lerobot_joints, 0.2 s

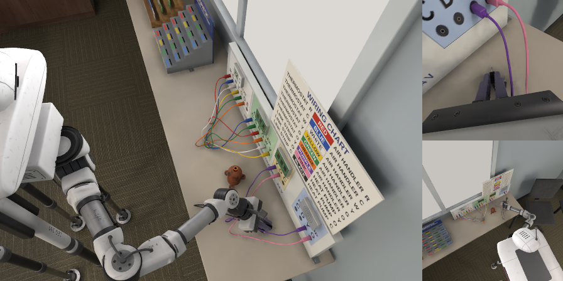R joints 68 94 -107 107 -138 57 81, 843 -196 800, 66 -26 -71, -37 -93 0, 11. Torso joints 570. Base. Camera 609 -462 1850, 6 52 -85, 99 -12 0
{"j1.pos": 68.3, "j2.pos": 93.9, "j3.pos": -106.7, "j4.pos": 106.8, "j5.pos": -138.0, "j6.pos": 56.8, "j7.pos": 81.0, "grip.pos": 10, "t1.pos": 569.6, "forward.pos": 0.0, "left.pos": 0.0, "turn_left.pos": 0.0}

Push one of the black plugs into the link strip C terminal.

{"j1.pos": 68.7, "j2.pos": 94.2, "j3.pos": -106.8, "j4.pos": 107.1, "j5.pos": -137.6, "j6.pos": 54.8, "j7.pos": 79.0, "grip.pos": 0, "t1.pos": 569.6, "forward.pos": 0.2, "left.pos": 0.1, "turn_left.pos": 0.0}
